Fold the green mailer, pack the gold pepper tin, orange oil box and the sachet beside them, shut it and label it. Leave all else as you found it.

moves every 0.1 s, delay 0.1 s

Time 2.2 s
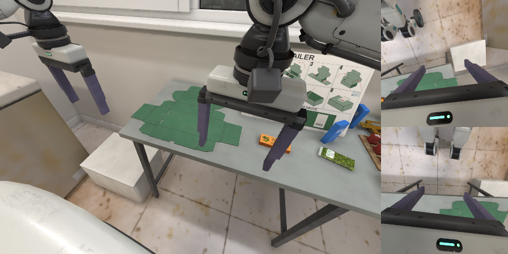C543 R524569300500600500411500545128e587519263 L423571347500600501411500545128e380516286 E526543

hold
R510502491e513494491
R527505478e531492479
R537505470e540499473
R539506468e540506471
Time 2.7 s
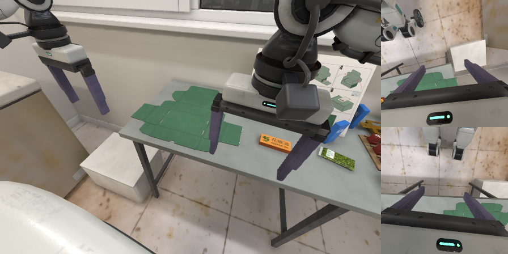C543 R534571291500600501411500545128e599517255 L423571347500600501411500545128e380516286 E526543

R538507468e537508469
R538507467e535509466
R538506467e533509463
R539506468e530510460
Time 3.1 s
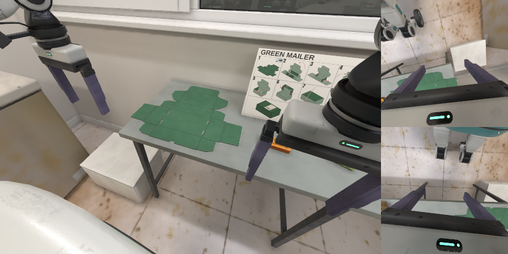C543 R551574277500600501411499545128e615521240 L423571347500600500411500545128e380516286 E526543

R539507468e528511456
R538507468e525511453
R528505476
R512502489
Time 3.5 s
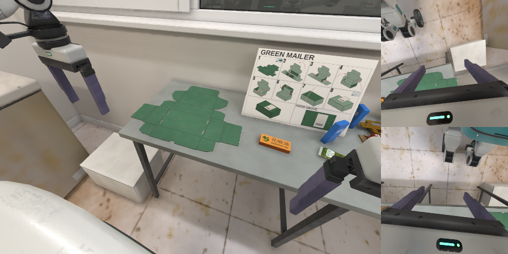C543 R565576265499600501411499545128e624525224 L423571347500600501411500545128e380516286 E526543

hold
hold
hold
hold
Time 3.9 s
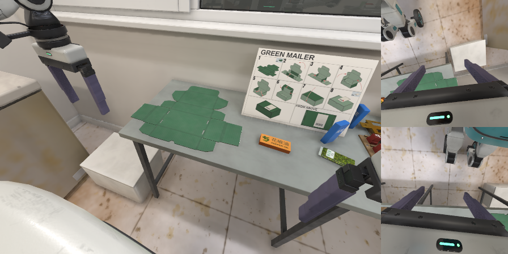C543 R567576264500600500410500545128e626526220 L423571347500600501411500545128e380516286 E526543

L500501499500499499500
L501503497499498498500
L503506496499497498500
L505508494498496497500
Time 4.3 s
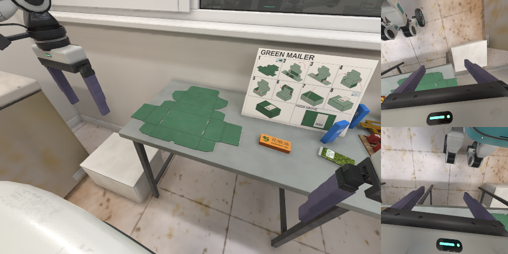C543 R567576264500600500411500545128e626526220 L423572346502600500410502543128e379517286 E526543

L507510493498495496500e496511498
L509511492498495495500e496514499
L513512490497495494500
L518513489496495493500e497522502
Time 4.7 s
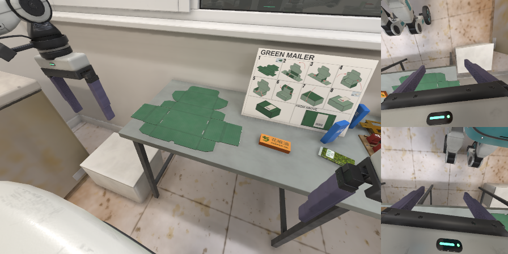C543 R567576264500600500411500545128e626526220 L427577343509600497407509536128e378523285 E526543

L522513488495495493500e498523503
L527513487495495493500e501524508
L532512486495496493500
L537510485494498493500e506527513
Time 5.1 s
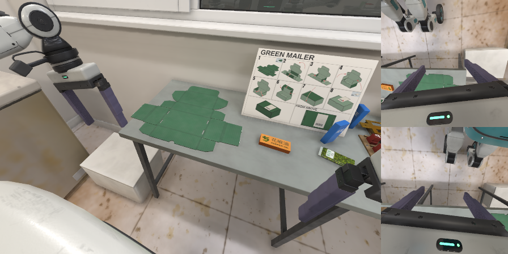C543 R567576264500600500411500545128e626526220 L438582337520598491406521528128e377533287 E526543

L541507484494499494500e510529518
L544504484495500495500e514523520
L544500482496502496500e516517521
L544497480496503497500e520514523
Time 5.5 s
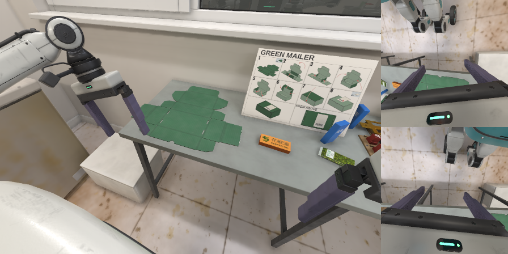C543 R567576264500600500411500545128e626526220 L456585330528595484408531525128e382544294 E526543

L544495479497504498500e522510524
L541494478499505500500e523504524
L537493477500505502500e524498524
L533492477501505503500e527494524
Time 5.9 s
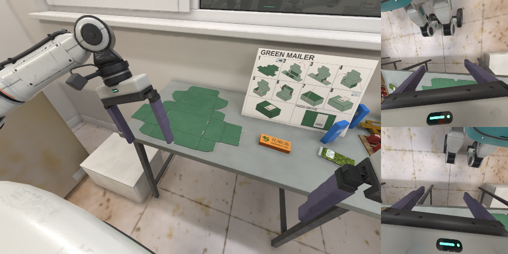C543 R567576264500600500411500545128e626526220 L477582319526594479410531531128e395548308 E526543

L528491478502505504500e527491522
L523492479504505505500e527487520
L518494480505504505500e524483516
L514495482505504506500e522481514
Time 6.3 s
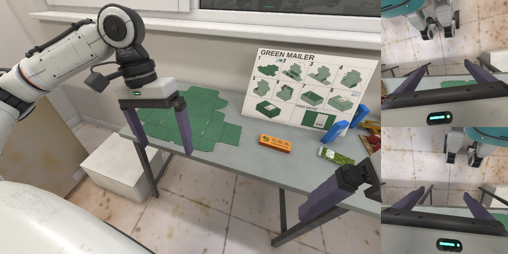C543 R567576264500600500411500545128e626525220 L487579311517597483410523538128e404544315 E526543

L510495485506503506500e522481512
Re500499499 L507496488506502506500e520482509
L504497491506502505500e517481506
L502497493505502505500e514484505
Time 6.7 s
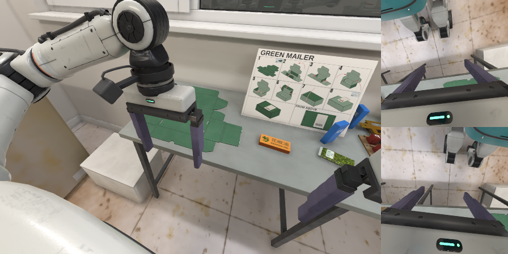C543 R567577264500600500411500545128e626525220 L491577304507599492410510543128e414536321 E526543

L501497494505501504500e513484503
L501499496504500503500e510488502
L500499497503500503500e507493502
hold
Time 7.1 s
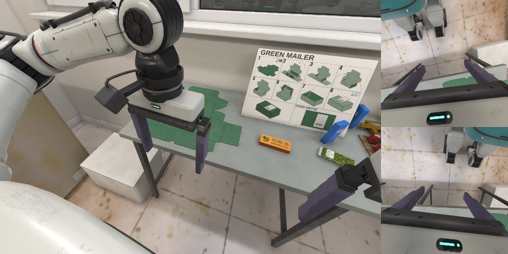C543 R567577264500600500411500545128e626525220 L491577302501600499410502544128e420529323 E526543

hold
L500500500500500500500
hold
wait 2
B500500503
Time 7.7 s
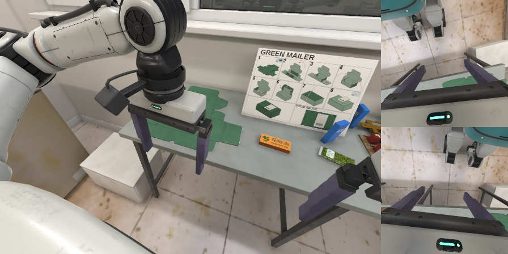C543 R567576264500600500411500545128e626525220 L491576302500600500411500545128e421528323 E526543

B500500509
B500500517
B500500525
R500500501 L499500500 B500500533
